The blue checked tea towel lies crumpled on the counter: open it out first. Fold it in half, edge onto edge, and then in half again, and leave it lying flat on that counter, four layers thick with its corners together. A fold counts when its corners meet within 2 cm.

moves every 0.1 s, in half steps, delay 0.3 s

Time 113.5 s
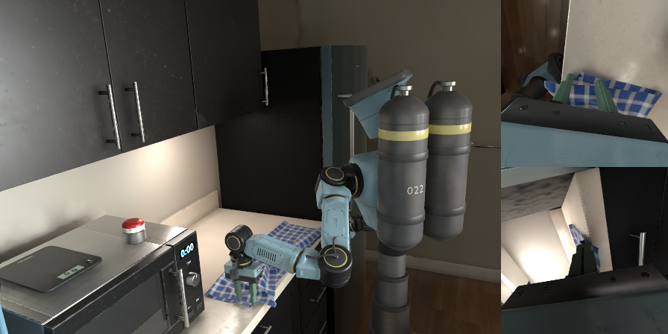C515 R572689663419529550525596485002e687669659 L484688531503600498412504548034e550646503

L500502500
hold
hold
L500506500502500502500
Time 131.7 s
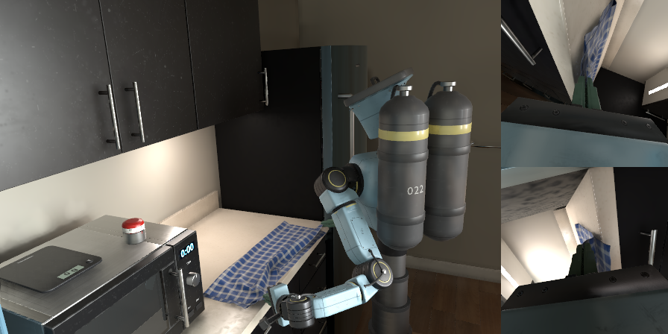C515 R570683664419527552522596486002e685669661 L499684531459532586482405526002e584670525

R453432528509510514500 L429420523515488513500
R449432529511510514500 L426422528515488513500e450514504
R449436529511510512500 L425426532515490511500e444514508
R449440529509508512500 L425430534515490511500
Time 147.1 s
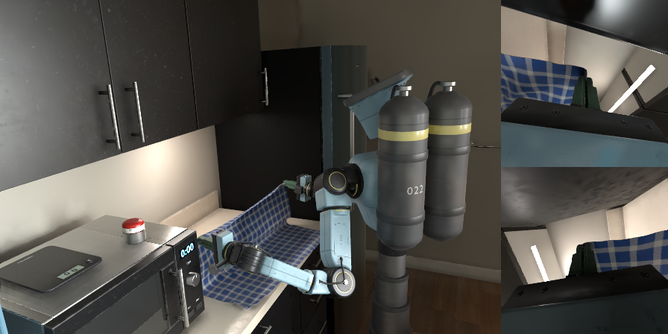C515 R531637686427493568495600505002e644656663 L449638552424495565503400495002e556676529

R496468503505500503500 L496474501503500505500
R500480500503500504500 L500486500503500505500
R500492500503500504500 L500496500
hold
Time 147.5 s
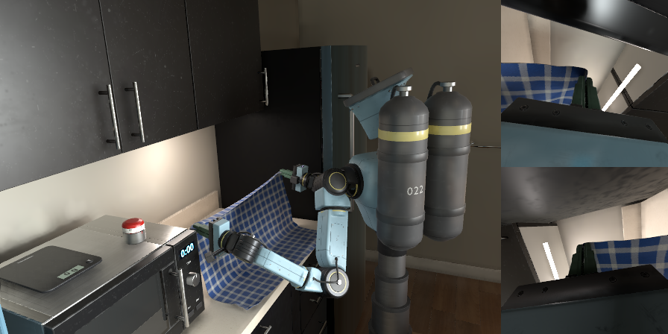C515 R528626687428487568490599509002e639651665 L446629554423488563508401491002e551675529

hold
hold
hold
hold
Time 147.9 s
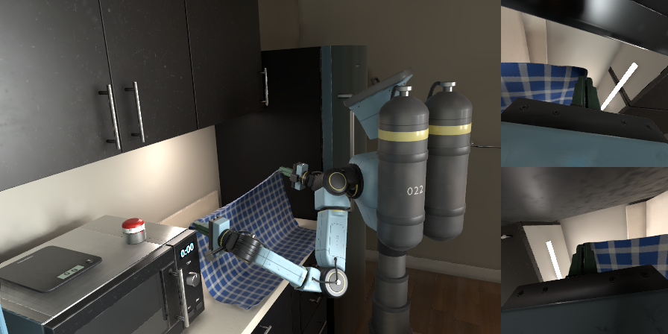C515 R528623687428484568488599511002e639650665 L446627554424486563510401490002e551675529

hold
hold
hold
hold
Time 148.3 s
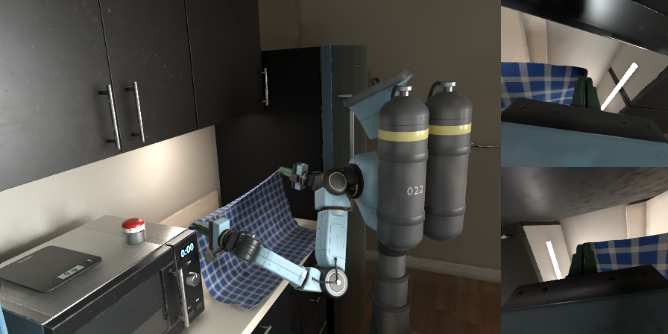C515 R528623687428484568488599511002e639650665 L446627554424486563510401490002e551675529

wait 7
R500494500 L500496500
R500488500 L500494500
R498486500 L500492500
R498486502500500502500 L500492500
R498488502
R500492500502500502500 L500496498
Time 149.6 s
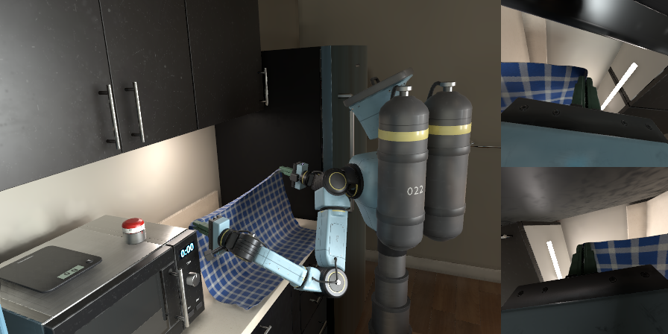C515 R528623687428484568488599511002e638650665 L446627554424486563510401490002e550675529

R500496500
R500498500
hold
hold
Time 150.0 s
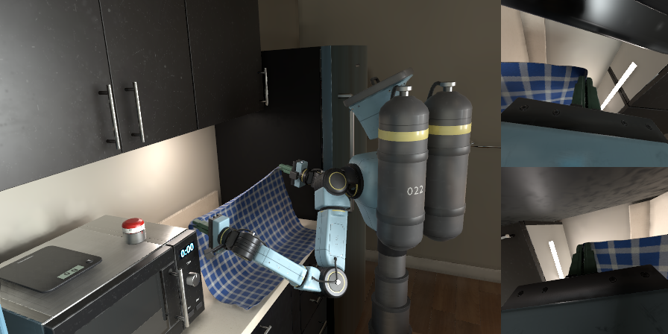C515 R528620687428483568488599512002e638649665 L446625554424486563510401490002e550674528

hold
hold
hold
hold
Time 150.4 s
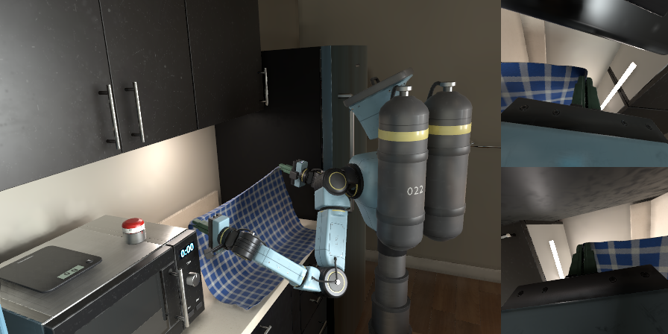C515 R528620687428483568488598512002e638649665 L446625554424486563510401490002e550674528

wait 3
R505506497 L500504500
R511514492498500498500 L502508500
R521524485495500495500 L505516497497500496500
R531534481494498493500 L507524496494500493500
R538542478494498493500 L511532496494500493500
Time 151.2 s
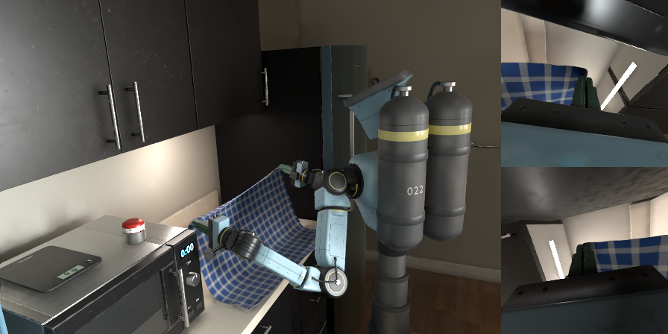C515 R529621687428483568488599512002e638649665 L446626554424486563510401490002e550674528

R538548478494496493500 L511536494494502493500
R534550478492496493500 L509544494494502491500
R531552481492496493500 L509548494492502489500
R527560484494496493500e538520498 L511556494490504490500
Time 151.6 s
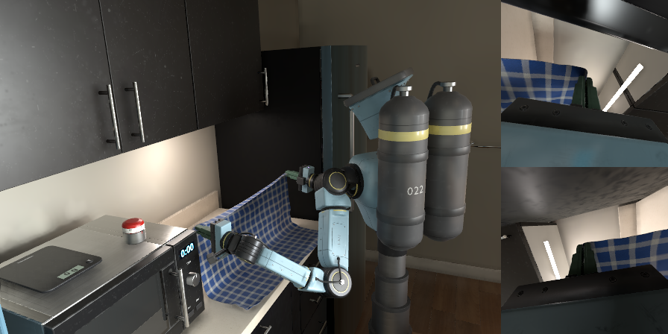C515 R536628682427490567493599507002e644654665 L448632553423491564506400493002e553675528

R530568486492496491500e541520500 L513562493490506490500
R533574483492494489500 L518568490489508486500
R540578477491494488500 L527572482486510482500
R548578474489492488500 L542572475482514481500
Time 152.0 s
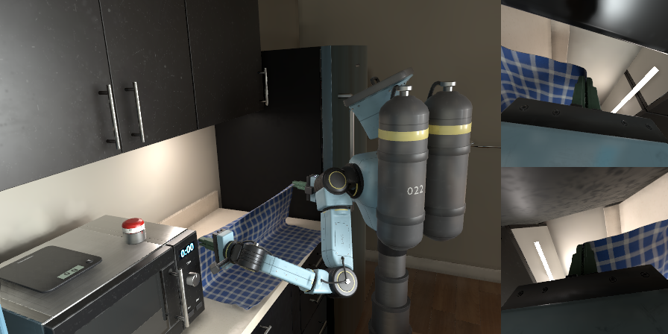C515 R542641678424497565498600502002e652659665 L450643551425501566498400500002e558674527

R553580470489490486500 L551576471477518478500e529478473
R559580469491490486500 L558578467475520479500
R559580469491492488500 L562578466475520479500
R558578467492492489500e565514488 L564574466475520481500
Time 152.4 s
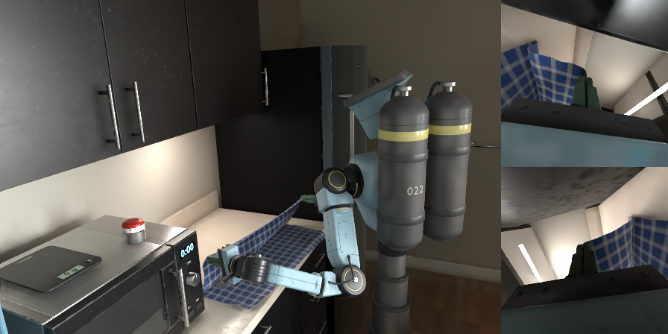C515 R552658673421509560507600495002e663665663 L457659547432518571486402512002e563672524

R557576470492492489500e561508489 L564570464475518481500
R550568475494494489500e554508486 L560564467478516484500
R542562477494496491500e544508485 L555556470481516488500
R533548481497496495500 L542544475484512491500
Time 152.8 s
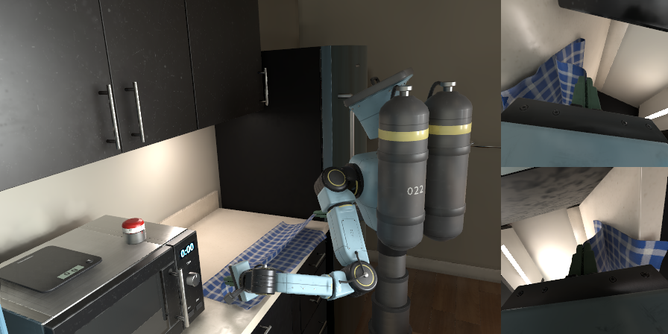C515 R565675666418520554516598489002e678669661 L470675540447541575475409532002e570667518

R522536487497498496500 L531532481488508492500
R513524493497500496500 L520518488493504495500
R505514497 L511508494495504497500
L505504497
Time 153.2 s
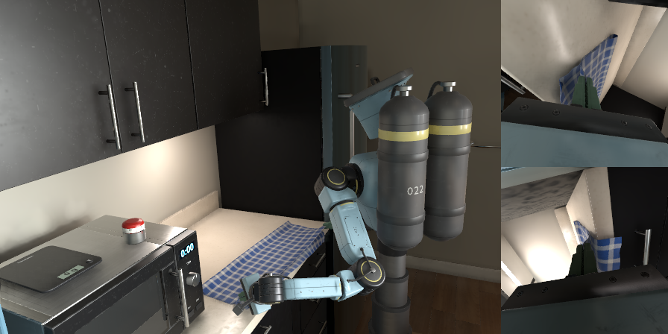C515 R572686662418526551522597487002e688670658 L480685535458553573472415545002e575663515

hold
hold
hold
R500500500
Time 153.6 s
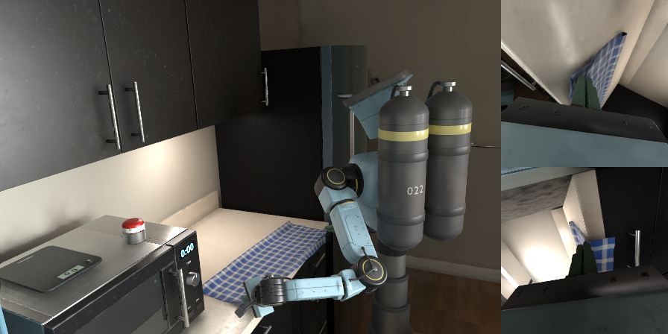C515 R574689661418527550523596485002e690671657 L483688533461557572471418550002e576662514

hold
hold
hold
hold
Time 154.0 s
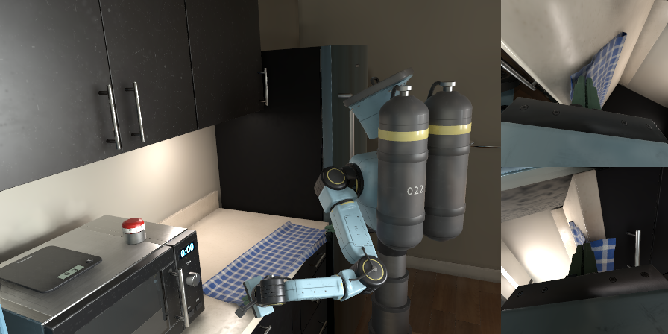C515 R574689661418527550523596486002e690671657 L483688533461557572471418549002e576662514

R493492504500500502500 L495494503502498502500
R482484510503502504500 L487486507507494505500
R463472520503504505500 L474472514514490509500
R449460529506506507500 L463460520521488514500
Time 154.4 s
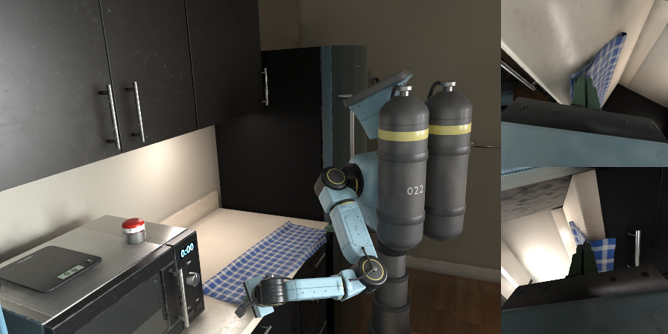C515 R574689661418527551523596486002e690671657 L483688533461557572471418549002e576662514

R436448536506508509500 L451448529526486517500
R429440542506510509500 L443440532526484517500e475530528
R423434543508512511500 L440434535526484519500e472532531
R423432543508512511500 L440430533526484519500e470530531
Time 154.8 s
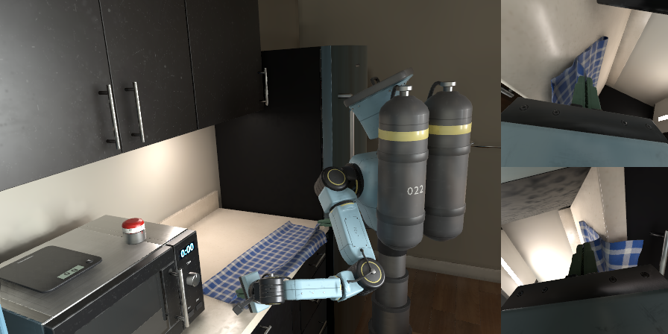C515 R565682666419522554518598488002e683671658 L477681536452545575475410537002e575664516

R427428540508512511500 L441430531525482519500
R431424541508512511500e420470507 L443428530521482520500
R433422539508510511500e422466508 L447424530518482519500
R436418538508508511500e427462505 L453422528518484517500
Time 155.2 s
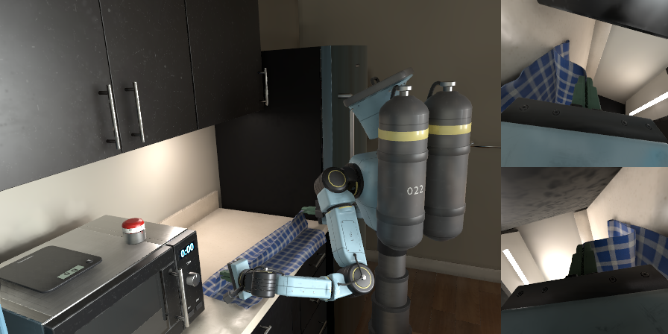C515 R549668675422512562509599493002e666669660 L464666544438522575484403516002e569671522

R445412532511506512500e440462505 L460418525518488517500
R456404526513504514500e451460508 L467414519516490517500
R469400519513502514500e462462512 L476414511514492518500
R480400512513500514500e470462512 L483416508514494516500
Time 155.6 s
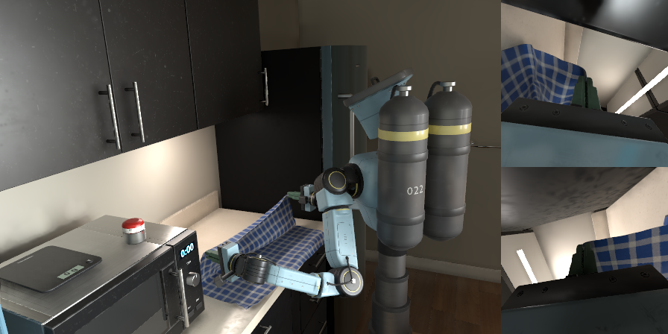C515 R534650684427502568501600499002e649662661 L453650550428503569496400501002e562675527

R489406506511500512500e480466512 L493422504511496512500
R495416503511500512500e484470512 L498432500508498509500
R498436500508500509500 L500448500505500505500
R500454500505500505500 L502464500503500504500
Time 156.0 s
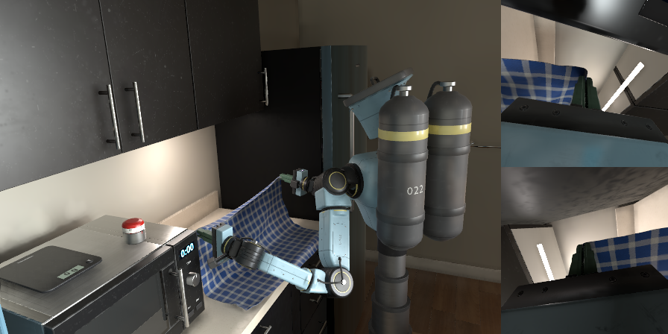C515 R528629687428488568491599508002e640653663 L449631552425488565508401491002e555675529

R500470500 L502478500503500504500
R500484500 L500490500
L500496500
hold
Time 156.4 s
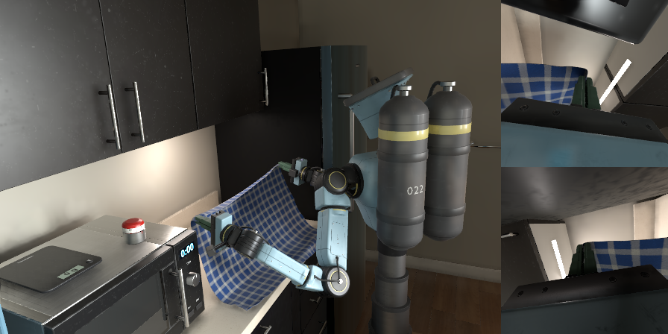C515 R527616687429481567486598513002e637648665 L449621552425483564512401488002e551673527

hold
hold
hold
hold
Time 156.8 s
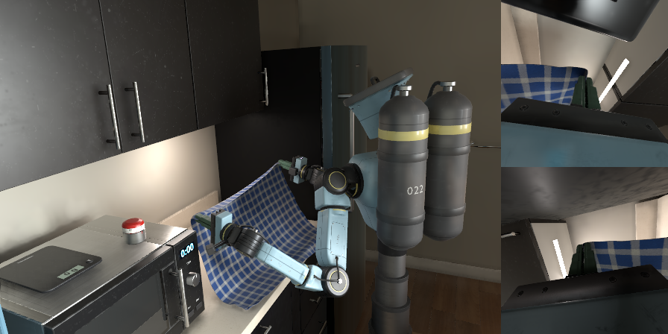C515 R527615687429481567486598513002e637647665 L449620552425482564512402487002e551673526

hold
hold
hold
hold
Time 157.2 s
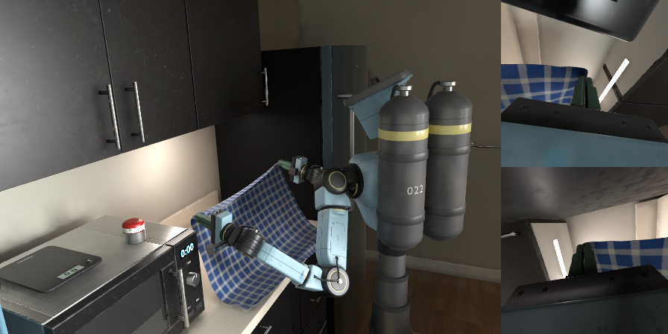C515 R527615687429481567486598513002e637647665 L449620552425482564512402487002e551673526

hold
hold
hold
hold
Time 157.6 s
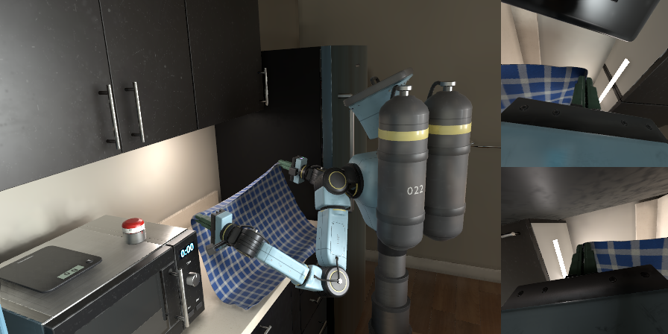C515 R527615687429481567486598513002e637647665 L449620552425482564512402487002e551673526

R505492497502500502500 L504494497
R513482493503498504500 L511484494
R526468488503496505500 L524472487500500502500
R537456482503496504500 L534464478503500504500
R544450476505496503500 L544458474503500504500
R546452474503496504500 L546456474503500504500
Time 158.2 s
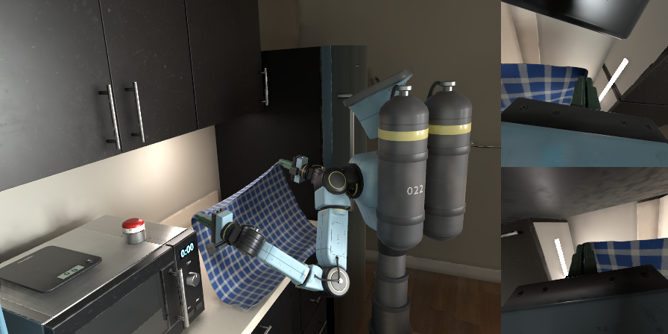C515 R529613687428480567485598514002e637647666 L450619552425482564512402487002e551672526

R542458477503496504500 L542458477505500505500
R537466482503498505500 L537466480
R528474486503500505500 L528476486
R518482490503500504500 L516484490500500502500
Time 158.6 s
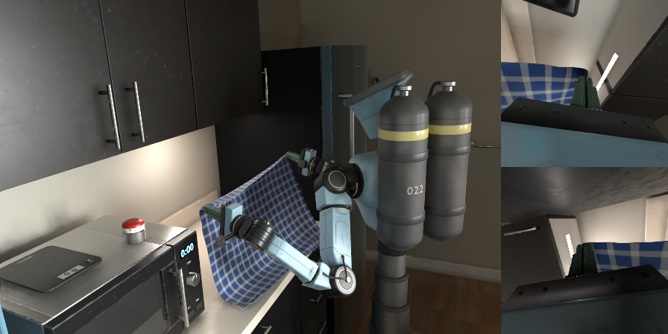C515 R538603682427476564482597516002e642646670 L459610547426480564514402486002e556670522

R509488494502500502500e506494507 L509490494
R506492499e504492507 L505494497
hold
hold
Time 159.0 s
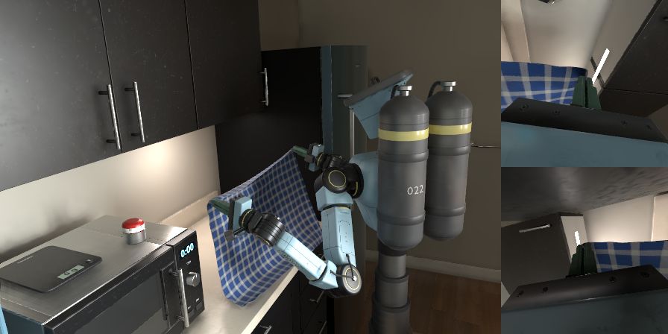C515 R544597679427473562479596517002e645646671 L465605544426478563516403484002e559669520

hold
hold
hold
hold
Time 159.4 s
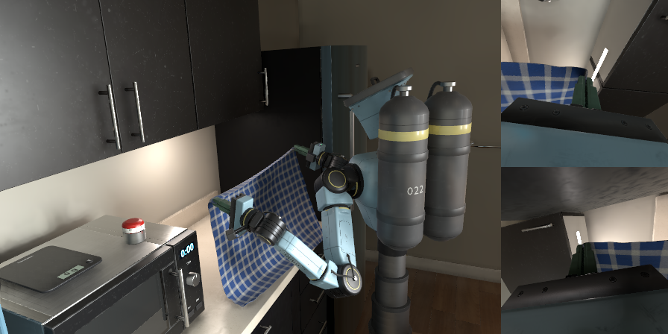C515 R545596678427472562479596518002e646645672 L466604543426477563516403484002e559669520

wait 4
R505496497 L504496497
R511490494 L507494494
R518484490502500502500 L513488493502500502500
R522482489503500504500 L516484490503500504500
R520482490 L514486491
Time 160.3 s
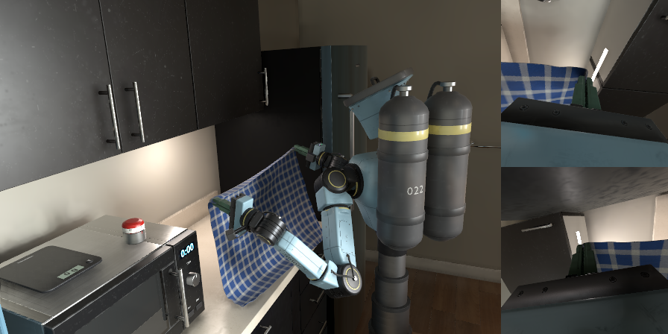C515 R545596678427472562479596518002e646645672 L466604543426477563516403484002e559669520

R517486492 L513488493
R511490494 L507492494
R505494497 L504496497
R502496500
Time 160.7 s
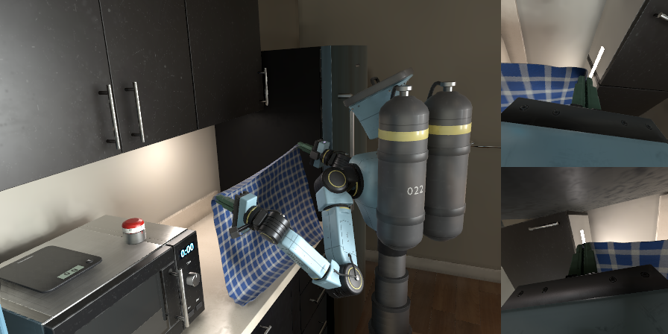C515 R549593676427471562477596519002e647644673 L469601541426476563518403483002e560668519

hold
hold
hold
hold
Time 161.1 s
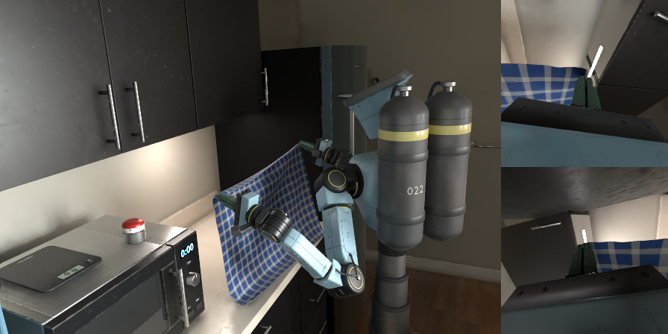C515 R551591675427471562477596519002e647644673 L470600541426476563518403483002e561668518

hold
hold
hold
hold
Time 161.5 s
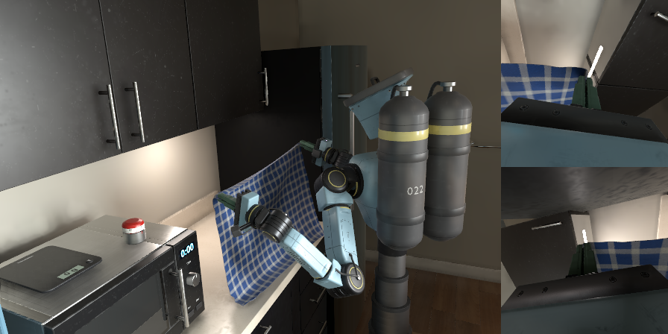C515 R551591675427471562477596519002e647644673 L470600541426476563518403483002e561668518

hold
R498506502500500498500 L496502503e493506508
R495516505497500496500 L491508506
R488532509 L479518517500500498500
R480548512497500496500 L466530524499500496500
R470562521497502495500 L453544530497500496500
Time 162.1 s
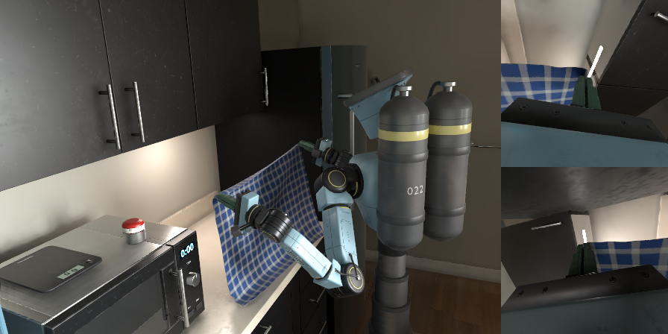C515 R551591675427471562478596519002e647644674 L470600541426476563518403483002e560668519

R458572525495504495500 L446556534497500496500
R451578529492506493500e481518479 L444564536495500495500
R449580529492508493500e477512480 L446566536494498493500
R454576526492506491500e479512480 L454566532494498493500
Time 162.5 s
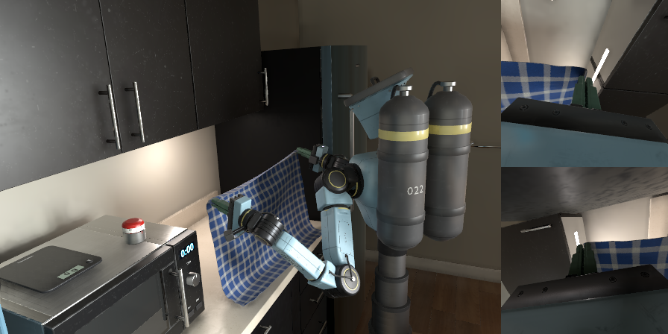C515 R547601678426475563481597516002e648648671 L463607545426478564516403484002e557670521

R464574522492502489500e484514481 L461564527492500493500
R480564510492500491500e495514487 L473558518492500493500
R498556500492500493500 L486550511494500493500
R518548490495498495500 L497542505494500493500
